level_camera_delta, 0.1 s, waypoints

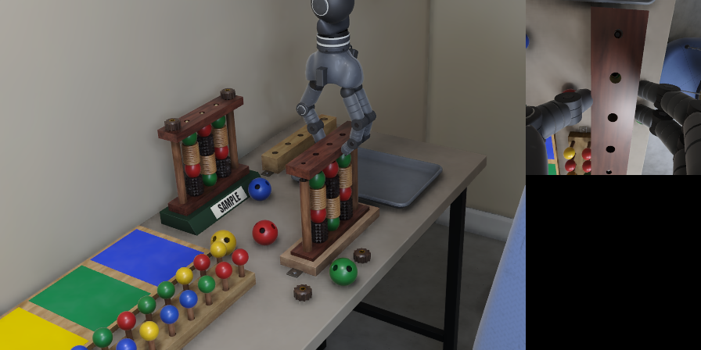R 95 625 1339, -1 100 -1, 81 0 -58, 44, tips 0 -33 176, 15 33 178, -15 34 178. Base. Camera 840, -3 46 89, 100 7 0

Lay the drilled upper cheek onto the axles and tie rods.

R500514500502501500486t500523492i500481495m500482495 B499501500
